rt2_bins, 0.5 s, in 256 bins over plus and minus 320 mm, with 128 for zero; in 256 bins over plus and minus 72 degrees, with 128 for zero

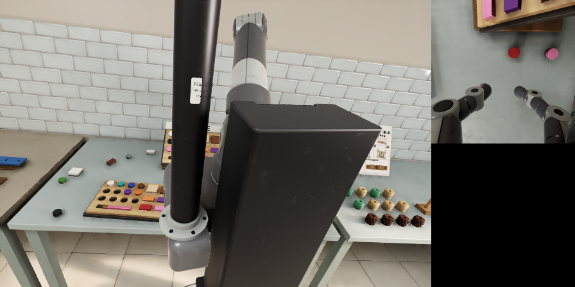R 577 -250 106, 6 10 -99, 97 -24 4, 38, tips 0 -32 176, 30 124 157, 0 29 178, -30 125 157. Base. Camera -347 206 689, 84 -27 -48, -24 -96 11

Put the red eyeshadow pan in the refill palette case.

0 143 147 107 128 128 127 191 128 128 128 128 128 128 128 128 128 128 128 128 128 128 128
